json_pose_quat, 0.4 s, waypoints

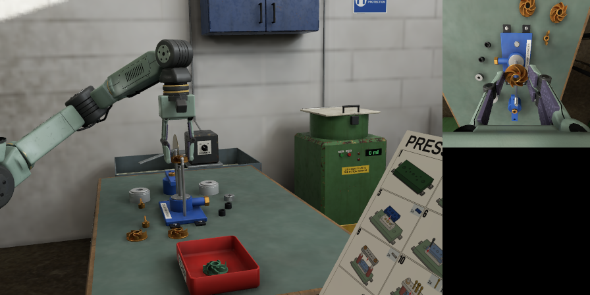R 695 -16 155, 0 0 -100, -100 -4 0, 44. Base. Camera 582 -1113 370, 19 96 -18, 98 -20 -3
{"arm": {"position": [0.695, -0.016, 0.155], "rotation": [0.002, 0.720, -0.694, -0.001], "gripper": 0.044}, "base": [0.000, 0.000, 0.000]}

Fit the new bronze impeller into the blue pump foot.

{"arm": {"position": [0.695, -0.016, 0.148], "rotation": [0.002, 0.720, -0.694, 0.001], "gripper": 0.035}}
